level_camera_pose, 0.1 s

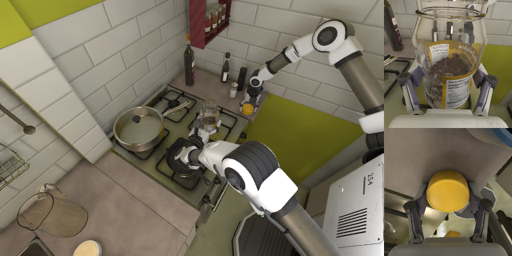R 307 760 710, 0 100 0, 100 0 -8, 65. L 65 598 502, 47 2 88, 88 0 -47, 76. Camera 773, -2 80 61, 100 2 0
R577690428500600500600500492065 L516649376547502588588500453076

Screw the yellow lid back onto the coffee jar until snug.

R577690427500600500600500492056 L516649376547502588588500453066
